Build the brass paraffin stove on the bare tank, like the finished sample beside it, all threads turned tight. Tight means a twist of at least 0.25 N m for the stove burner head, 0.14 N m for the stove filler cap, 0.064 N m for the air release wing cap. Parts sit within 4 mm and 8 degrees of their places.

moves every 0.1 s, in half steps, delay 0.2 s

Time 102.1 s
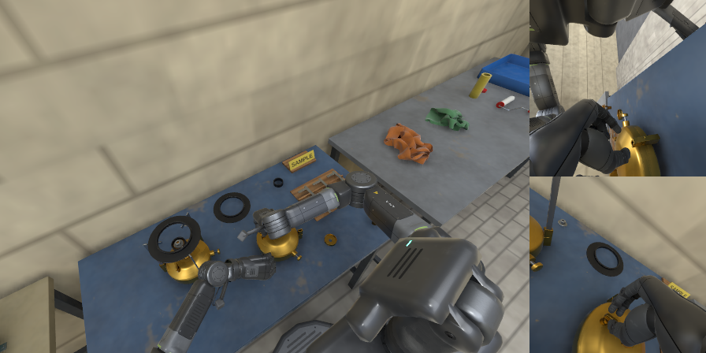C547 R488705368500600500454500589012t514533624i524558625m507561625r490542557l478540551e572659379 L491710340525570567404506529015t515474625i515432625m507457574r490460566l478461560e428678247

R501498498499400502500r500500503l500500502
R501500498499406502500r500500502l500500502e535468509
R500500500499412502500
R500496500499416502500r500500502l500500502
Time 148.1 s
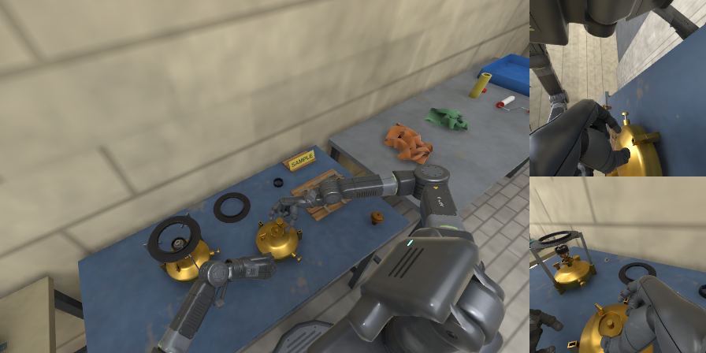C547 R504697373454572448426500567040t515509624i515585626m506544574r490541565l479539559e623654378 L492710340525570567404506529015t515474625i515432625m507457574r490460566l478461560e428678247

R502496501
hold
hold
hold
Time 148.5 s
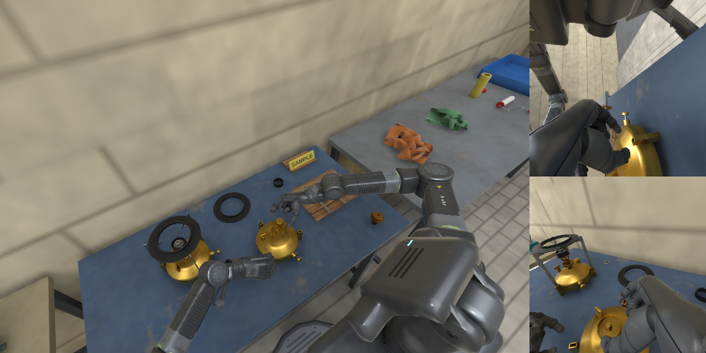C547 R505694374454572448426501567040t515509624i515585626m506544574r490541565l479539559e624652378 L492710340525570566404506529015t515474625i515432625m507457574r490460566l478461560e428678247

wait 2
Rt500499500i501501500m500500501
Rt500495501i502506501m499501512
Rt500487500i505514500m499514535
Rt500482499i506517499m499537547
Rt500484498i506513498m501557537
Ri504508498m501549516
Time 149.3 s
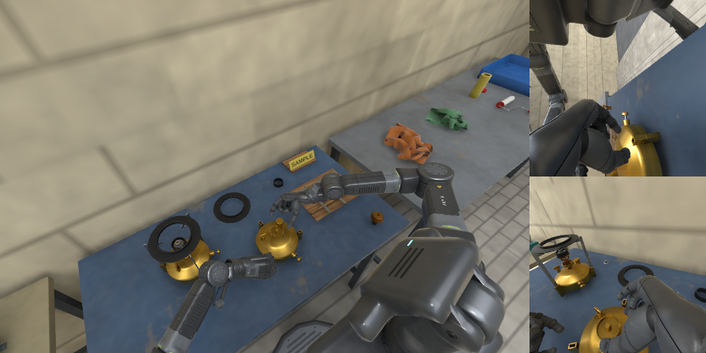C547 R505694374454572448426501567056t515501625i518595626m505548599r490541565l479539559e624652378 L492710340525570566404506529015t515474625i515432625m507457574r490460566l478461560e428678247

Rm501529502
Rm501511499
hold
hold
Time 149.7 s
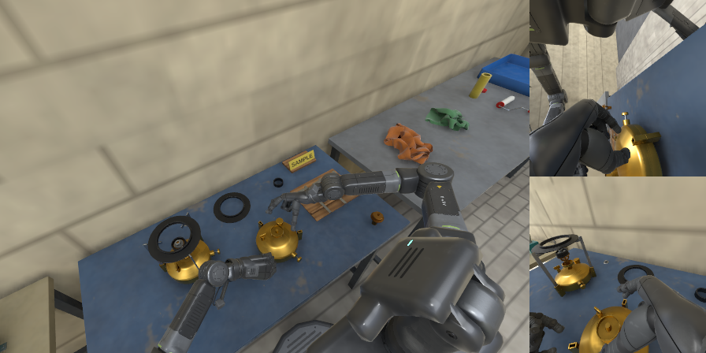C547 R505694374454572448426501567096t515488623i523604625m506603625r490541565l479539559e624652378 L492710340525570566404506529015t515474625i515432625m507457574r490460566l478461560e428678247

hold
R498498496503498500500
R498496496504496501500
R497496495504494501500e498512499
R497494495506494502500e501522496
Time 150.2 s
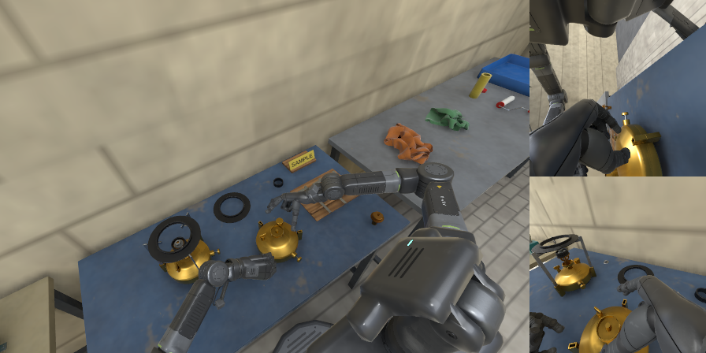C547 R505694374454572448426500567096t515488623i523605625m507606625r490541565l479539559e624652378 L492710340525570566404506529015t515474625i515432625m507457574r490460566l478461560e428678247

R498494493506494502500e500528494
R499492492507492504500e501528493
R501492493509492502500e502532491
R503492497510492504500e501534490
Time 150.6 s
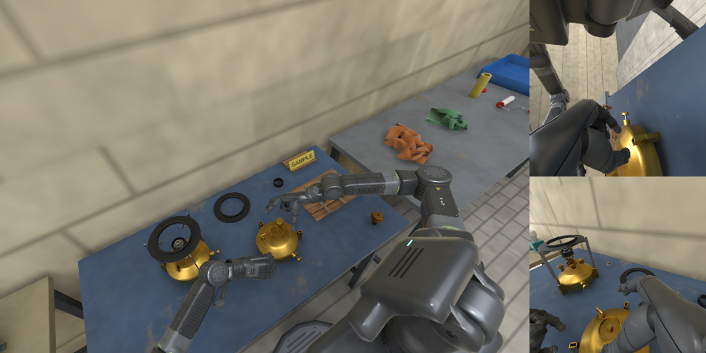C547 R504693373455574450422496563096t515488623i523605625m507606625r490541565l479539559e624657377 L492710340525570566404506529015t515474625i515432625m507457574r490460566l478461560e428678247

R506492500510492504500e503538487
R509492502512490505500e506540484
R514492505513492503500e509542481
R519494509513494503500e508544478
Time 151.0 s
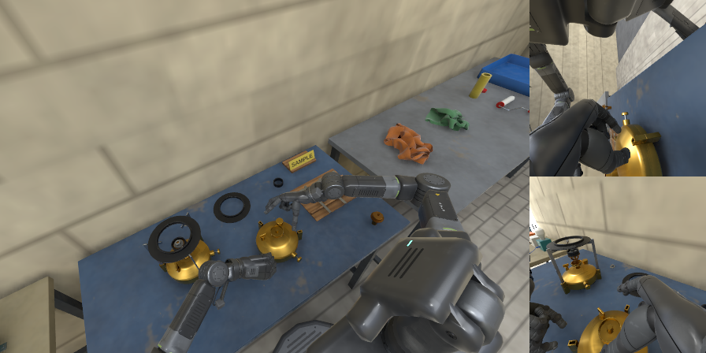C547 R505692372456576452419491558096t515488623i523605625m507606625r490541565l479539559e624663375 L492710340525570566404506529015t515474625i515432625m507457574r490460566l478461560e428678247

R525494514514494502500e511548475
R531496519514494502500e512548471
R540500521514496502500e516546466
R547504525516496500500e519544463
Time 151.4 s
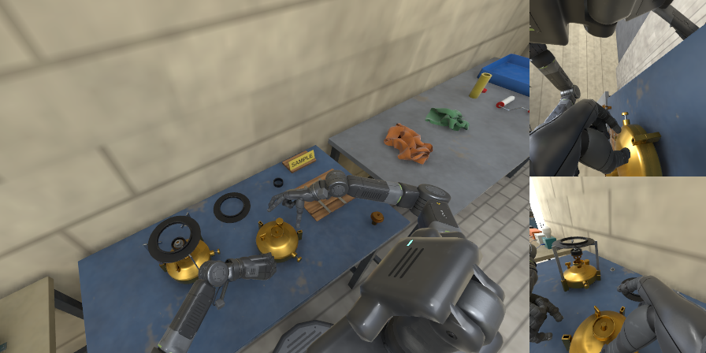C547 R510690375457580458416482552096t515488623i523605625m507606625r490541565l479539559e627674369 L492710340525570566404506529015t515474625i515432625m507457574r490460566l478461560e428678247

R554508529517498499500e521544460
R563510531518500497500e524542457
R573514532517500496500e528538453
R580518533517500493500e528534450
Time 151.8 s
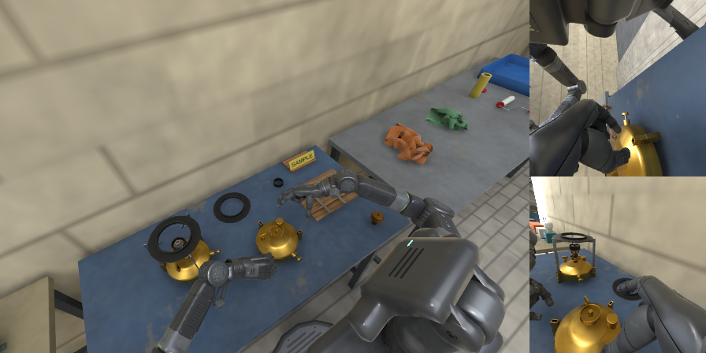C547 R520692381457584466416477548096t515488623i523605625m507606625r490541565l479539559e632683361 L492710340525570566404506529015t515474625i515432625m507457574r490460566l478461560e428678247

R587520531516502490500e529530448
R593522528515502489500e531526447
R598524525515502486500e531522447
R603524522515504486500e532518445
